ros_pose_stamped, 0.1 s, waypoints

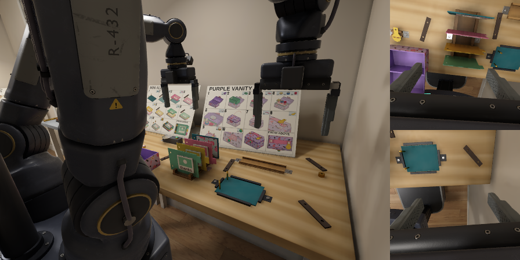R 334 -408 242, 0 1 -100, 0 -100 -1, 110. L 443 -59 244, 0 0 -100, 0 -100 0, 110. Base. Camera -60 -438 369, 79 51 -33, 52 -85 -7
right_pose: {position: {x: 0.3341, y: -0.4075, z: 0.2421}, orientation: {x: -1.000, y: 0.000, z: 0.002, w: 0.003}}
right_gripper: {position: 0.1100}
left_pose: {position: {x: 0.4434, y: -0.0591, z: 0.2443}, orientation: {x: -1.000, y: 0.000, z: 0.002, w: 0.002}}
left_gripper: {position: 0.1100}
base: {forward: 0.0000, left: 0.0000, turn_left: 0.000}

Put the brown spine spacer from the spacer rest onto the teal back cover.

right_pose: {position: {x: 0.3330, y: -0.4058, z: 0.2431}, orientation: {x: -1.000, y: 0.000, z: 0.000, w: 0.001}}
left_pose: {position: {x: 0.4426, y: -0.0581, z: 0.2448}, orientation: {x: -1.000, y: 0.000, z: 0.000, w: 0.000}}
base: {forward: 0.0147, left: -0.0117, turn_left: -0.040}
